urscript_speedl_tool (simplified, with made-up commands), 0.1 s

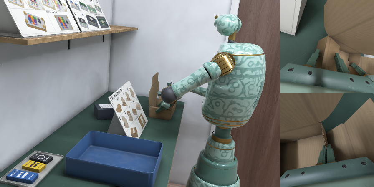R 244 637 1998, -57 81 15, 26 1 97, 3. L 176 608 1792, -46 73 50, 23 -45 86, 49. Base. Camera 1499, 2 27 96, 100 -8 0

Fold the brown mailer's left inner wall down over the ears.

right: speedl(in_tool([0.000, 0.000, 0.000, 0.00, 0.00, 0.00]), a=5)
right: rq_move(255)
left: speedl(in_tool([-0.039, -0.023, 0.051, 0.64, 0.01, 0.48]), a=5)
left: rq_move(154)
set_base([0.000, 0.000, 0.00])
